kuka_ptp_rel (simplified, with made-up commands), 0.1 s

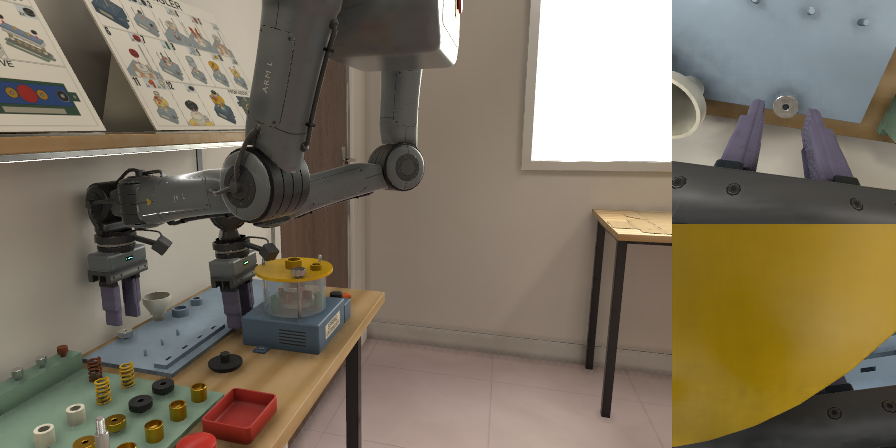R joints -4 -1 -42 87 5 -88 38, 288 18 30, -9 0 -100, 0 100 0, 36. L joints 10 -3 -17 77 8 -87 9, 471 121 54, 0 0 -100, 1 100 0, 36. Torso joints 578. Base. Camera -174 819 383, 31 -93 -19, -95 -31 -1

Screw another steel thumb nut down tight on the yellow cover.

R: PTP_REL {A1 0.06, A2 -0.09, A3 0.06, A4 -0.75, A5 -0.01, A6 0.60, A7 -0.03}
R: GRIP(0.3)
